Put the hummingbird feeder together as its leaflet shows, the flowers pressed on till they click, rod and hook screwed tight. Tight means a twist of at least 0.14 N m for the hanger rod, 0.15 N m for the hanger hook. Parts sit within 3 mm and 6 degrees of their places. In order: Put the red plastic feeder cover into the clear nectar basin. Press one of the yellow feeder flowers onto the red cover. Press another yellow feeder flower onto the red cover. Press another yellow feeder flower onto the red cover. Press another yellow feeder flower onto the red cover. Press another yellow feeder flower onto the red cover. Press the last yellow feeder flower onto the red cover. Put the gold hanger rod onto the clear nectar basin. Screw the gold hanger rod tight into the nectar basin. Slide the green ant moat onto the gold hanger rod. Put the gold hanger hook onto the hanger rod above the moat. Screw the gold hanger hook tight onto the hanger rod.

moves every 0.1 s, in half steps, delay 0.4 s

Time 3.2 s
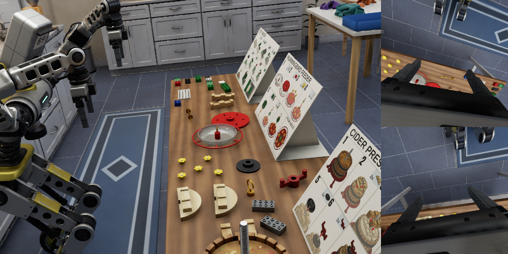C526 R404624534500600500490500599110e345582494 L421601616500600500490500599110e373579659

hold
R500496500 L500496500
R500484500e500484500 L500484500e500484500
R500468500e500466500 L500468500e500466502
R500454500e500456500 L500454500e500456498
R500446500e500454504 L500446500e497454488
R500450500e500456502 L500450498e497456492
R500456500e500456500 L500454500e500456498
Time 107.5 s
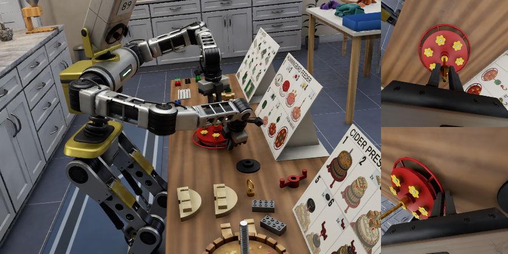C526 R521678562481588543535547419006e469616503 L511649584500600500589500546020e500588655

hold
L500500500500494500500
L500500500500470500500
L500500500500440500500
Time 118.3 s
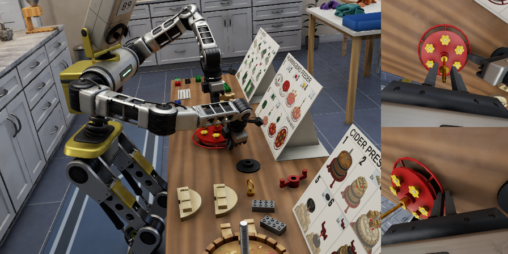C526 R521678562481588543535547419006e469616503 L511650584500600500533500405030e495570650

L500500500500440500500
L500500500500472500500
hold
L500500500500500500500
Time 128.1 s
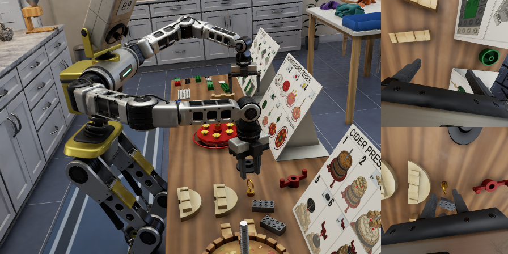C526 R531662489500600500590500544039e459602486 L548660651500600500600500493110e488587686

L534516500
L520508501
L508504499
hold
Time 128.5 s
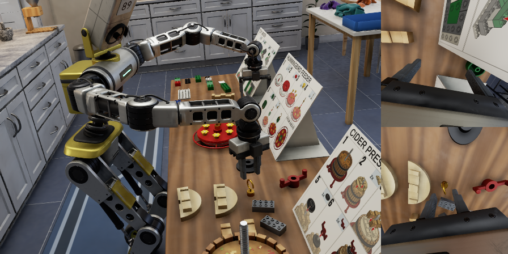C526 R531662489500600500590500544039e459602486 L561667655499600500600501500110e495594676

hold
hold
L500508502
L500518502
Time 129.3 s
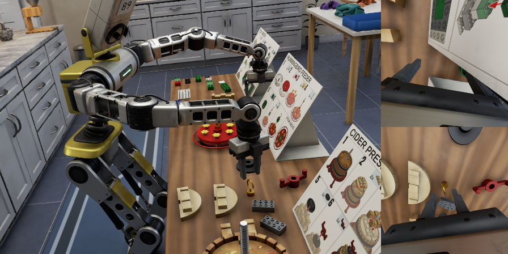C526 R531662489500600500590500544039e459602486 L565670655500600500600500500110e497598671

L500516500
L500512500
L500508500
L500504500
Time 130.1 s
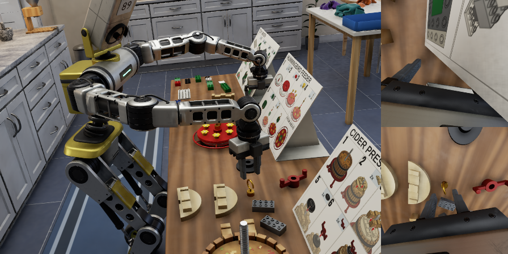C526 R531662489500600500590500544039e459602486 L565677655500600500600500500110e498602670

L500500500500500500460
L500500500500500500460
L500500500500500500460
L500500500500500500460
L500500500500500500468
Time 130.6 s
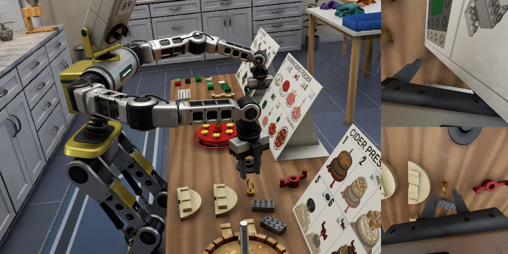C526 R531662489500600500590500544039e459602486 L566677655500600500600500500101e498602670

hold
hold
hold
hold
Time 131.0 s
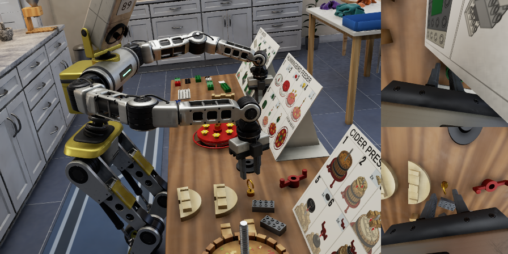C526 R531662489500600500590500544039e459602486 L566677655500600500600500500021e498602670

L494488500
L484474499
L460460499
L436454496
L419448489500504500500
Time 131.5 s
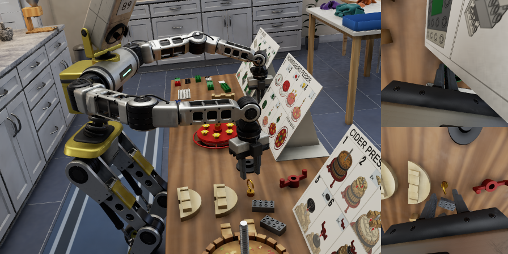C526 R531662489500600500590500544039e459602486 L566677655500600500600500500004e498602670

L418442477500510502500e456470561
L429440461500520502500e468476538
L444440444500530502500e481472515
L451442433500536502500
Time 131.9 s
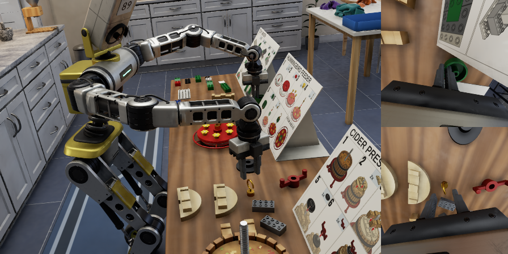C526 R531662489500600500590500544039e459602486 L558670654501600500600499500004e493594680

L457442429500536502500
L459444431500536502500
L459444431500536500500
L459444431500536500500
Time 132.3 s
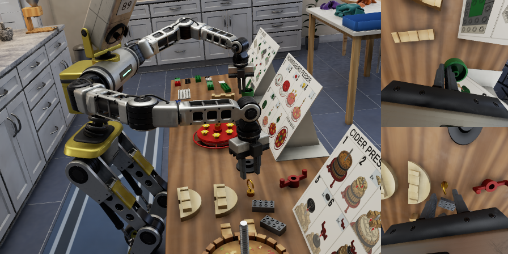C526 R531662489500600500590500544039e459602486 L543658647501600500599499486004e486588689

L459444431500536500500
L459446431498536502500
L459448431498536502500e508468465
L459456429500538500500
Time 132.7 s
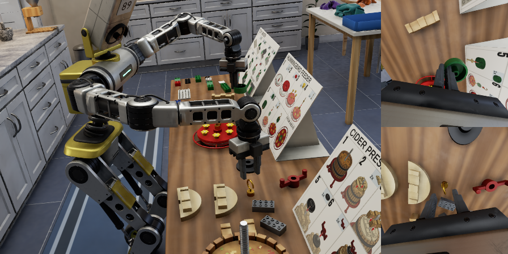C526 R531662489500600500590500544039e459602486 L534645632500600500592500460004e486582686

L457464425500538500500
L455478421500536500500
L453488421500534500500
L453496421500534500500
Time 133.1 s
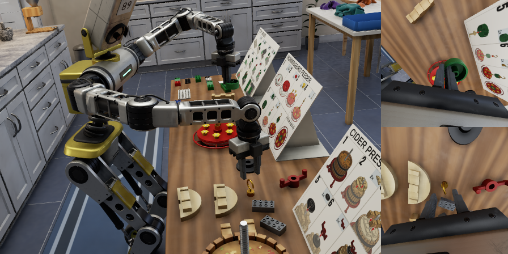C526 R531662489500600500590500544039e459602486 L525634617500600500578500437004e488576679

L459500427498532500500
L473512452498522500500
L487520479
L496516494
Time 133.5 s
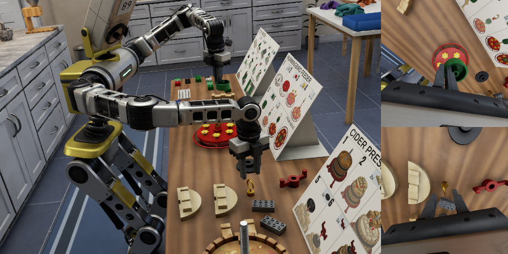C526 R531662489500600500590500544039e459602486 L516628602500600501560500420004e491571668

L500506498500500500500
hold
hold
hold
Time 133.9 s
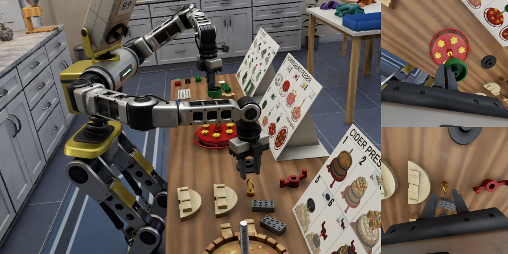C526 R531662489500600500590500544039e459602486 L509630590500600500544500410004e494571660

R500512500 L502506502
R500526500 L502512504
R500548500 L500518504
R500562500 L500518500
R500562500 L500522498
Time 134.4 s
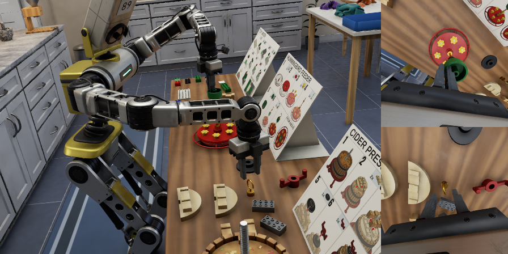C526 R531662489500600500590500544039e459602486 L509631589500600500544500410004e494572660

R500550500 L500526500e502504498
R498534500 L500536502
R500522500500500500462 L500540500
L500532500
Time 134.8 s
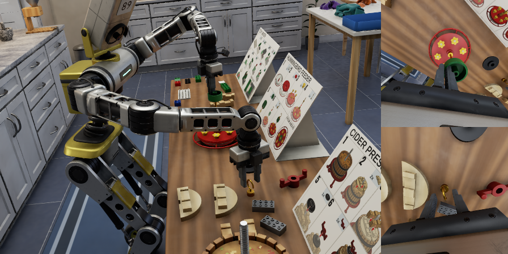C526 R531669489500600500590500544039e460607486 L509634590500600500544500410004e494573660

R500502500 L500520500
hold
hold
hold
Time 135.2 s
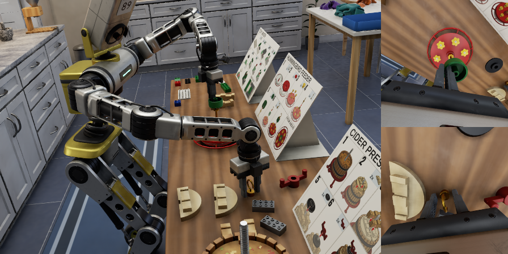C526 R531679489500600500590500544024e460611487 L509642590500600500544500410004e495575660

R500488500 L500500500500500500514
R500468500 L500500500500500500508
R500436502
R499414510 L500498500
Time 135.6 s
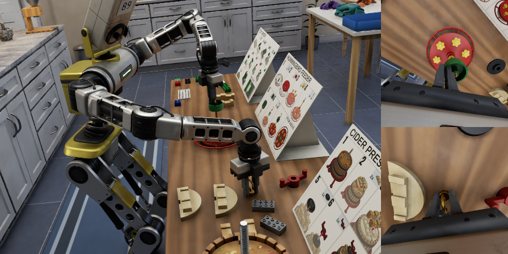C526 R531680489500600500590500544022e460611488 L509644590500600500544500410004e496576660

R492410537 L500488500
R486422563500496500500 L500474502
R482442583 L500454502
R480456596502496500500 L496440504498500500503
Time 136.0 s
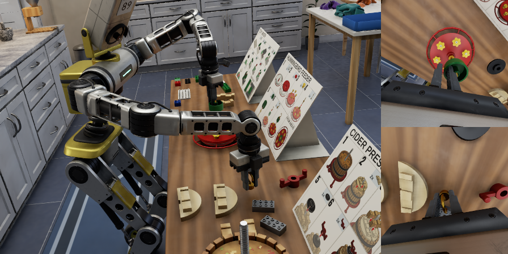C526 R531670489500600500590500544022e460608486 L509644590500600500544500410012e496576660

R481462600502494502500 L483452519492502497500
R481460602500494502500 L470480536485502493500
R479460602500494500500e520472525 L459520553479504491500
R479462602500494500500 L452552561475504490500
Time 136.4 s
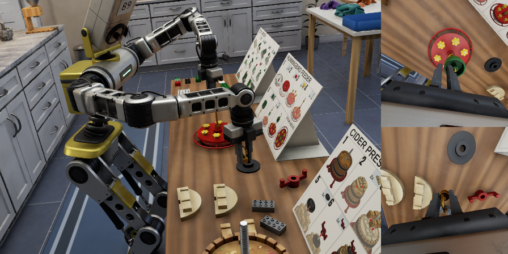C526 R528655503500600499589500546022e458600484 L509637590500600500544500410014e495574660

R481462600500494500500 L448568564475504490500
R481462600 L454572561473504490500
R479462600502496500500 L483576551469506488500
R479462600502494500500 L513582539469506486500
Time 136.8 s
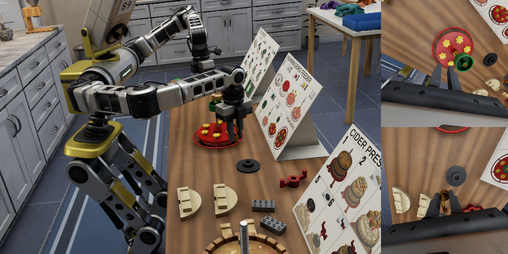C526 R524647525500600499587500550022e461595488 L502636599506599488541486410015e490574674

R481462600500494502500 L526586522475504490500
R481462600500494502500 L525582508484502493500e481536521
R481462600500494500500 L520564499492500497500
R481462600 L511540491498500498500
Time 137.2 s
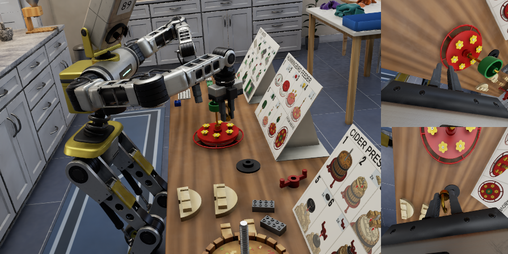C526 R519639546501600500585500553022e466590496 L496652610514593466536464414015e478588697

R480462598500496500500 L505520492
R482468587500494500500
R488488559
R494508528 L500500498
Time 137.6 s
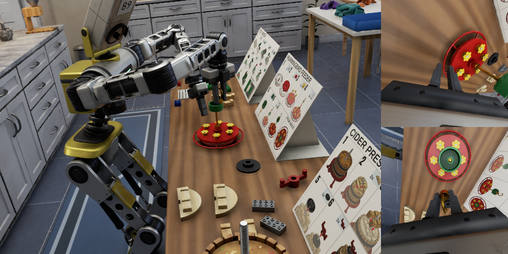C526 R515631568500600499583501556022e471585509 L500667612517588456533453418015e473598703

R499514508
hold
hold
hold
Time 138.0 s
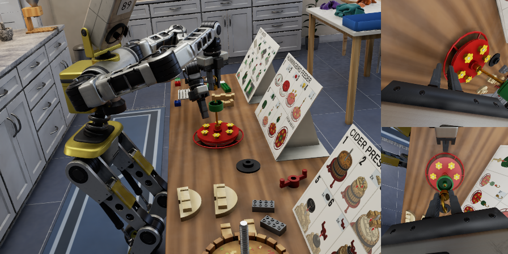C526 R512626584500600499581501559022e474581523 L501669611517588456533453418015e475599702

R500500498
hold
hold
hold
L502510494
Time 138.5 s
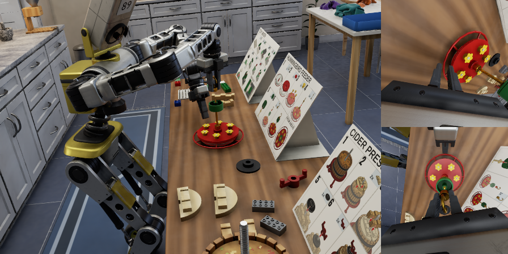C526 R512627584500600499581500559022e474582523 L501669611517588457533453418015e475599702

L503522488
L505530484
L507530485
L505526488
L503520490
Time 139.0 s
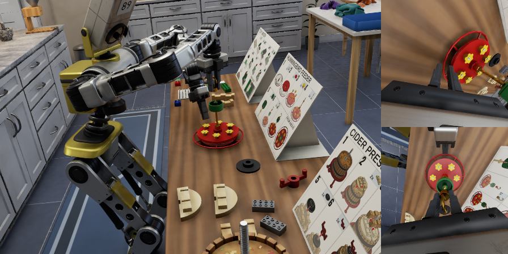C526 R511628584500600499581500559022e474582523 L501670610517588457533453418015e476599701

L504512494
L502506496
hold
L500500500
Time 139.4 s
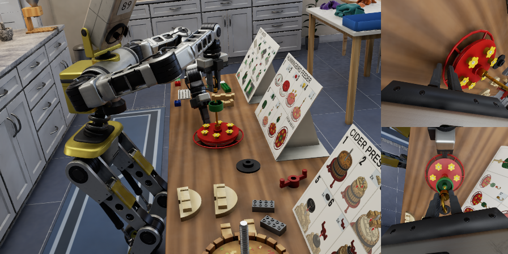C526 R511628584500600499581500559022e474582523 L502676607517588457533453418015e480601697

L500500502500500500484
hold
L500500500
hold
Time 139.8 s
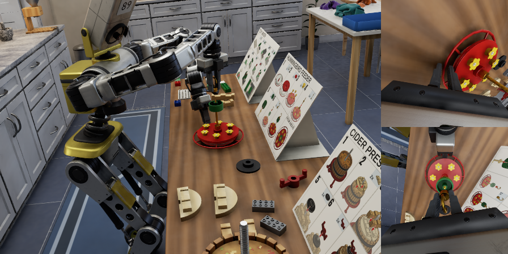C526 R511628584500600499581500559022e474582523 L502678606517588457533453418015e481602696

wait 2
R500512500
R502524498
R502534498
R502536498
R500530500
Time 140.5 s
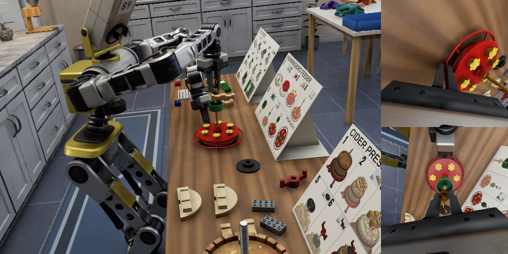C526 R511628584500600499581500559022e474582523 L502678606517588457533453418006e481602696

R500520500
R500512500
R500508500
R500506500
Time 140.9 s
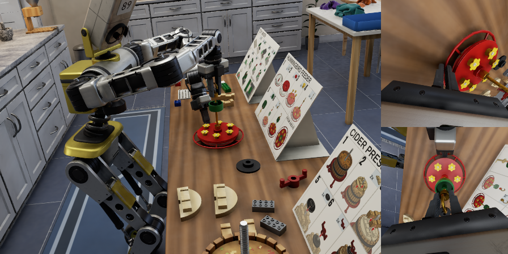C526 R512634584500600499581501559022e475586522 L502678606517588457533453418006e481602696

R500506500
hold
hold
R500502500500530500500e498492500
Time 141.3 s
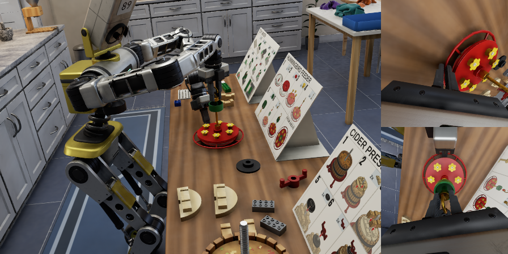C526 R512637584500600499581500559022e475587522 L502678606517588457533453418006e481602696

R500502500500560500500
R500502500500582500500
R500502500500594498500
R502502500500600498500
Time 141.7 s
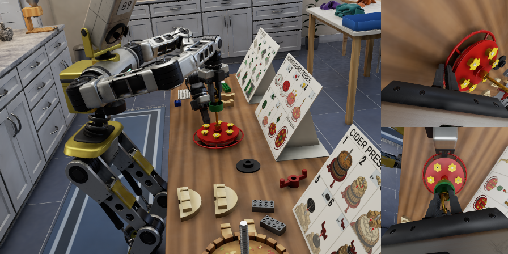C526 R512638584500600499582500557022e475588522 L502678606517588457533453418006e481602696

R502502500500600500500
R502502500500600500500
R502502500500600498500
R502502500500602498500
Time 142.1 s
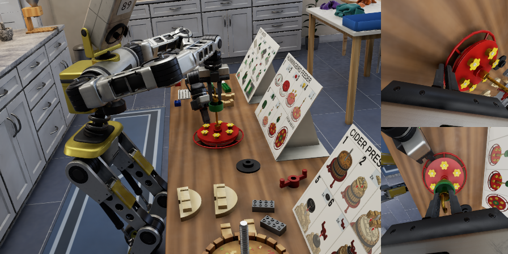C526 R512638584500600499600500498022e475585522 L502678606517588457533453418006e481602696

R502502500500602498500e494482500
R502502500500600498500
R502502500498600500500
R502502500498600500500
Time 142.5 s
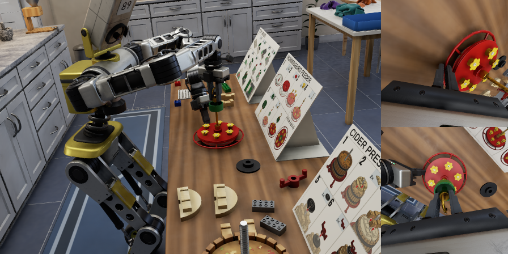C526 R512638584500600500572500431022e474583522 L502678606517588457533453418006e481602696

R502502498500600498500
R502502498500600498500
R502502498498602500500
R502502498498602500500
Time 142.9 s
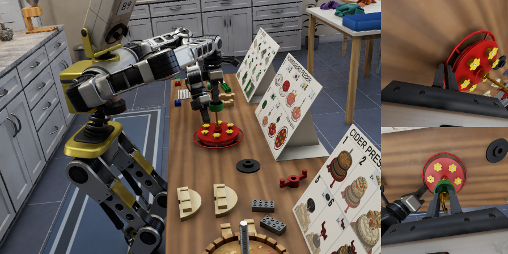C526 R512638584499600500506500400022e473580523 L502678606517588457533453418006e481602696

R502502498498600500500
R502502498498600500500e493478511
R502502498500600500500
R502502498500590500500
